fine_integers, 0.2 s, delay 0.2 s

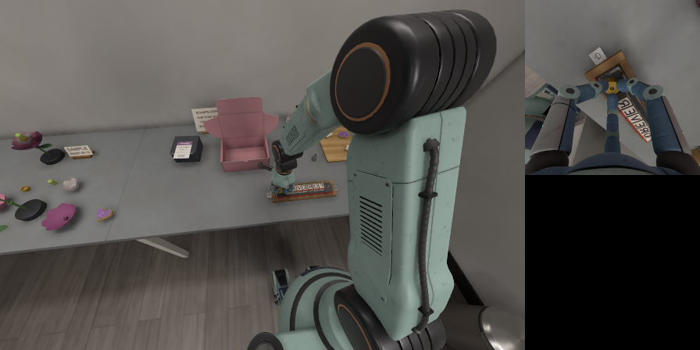R 377 95 50, 0 0 -100, 48 -88 0, 14, tips 0 -15 146, 13 8 146, -13 8 146. Base. Head -6 57. Camera 39 203 700, 54 -5 -84, -10 -100 0
37668,9474,5011,30414,7738,-46,1426,0,-1496,14587,1330,768,14611,-1297,769,14584,0,0,0,-978,10017

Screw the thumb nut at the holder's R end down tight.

37630,9392,3525,31219,3139,-34,55,0,-1121,14372,649,386,14301,-765,389,14326,7,-10,-1,-973,10018
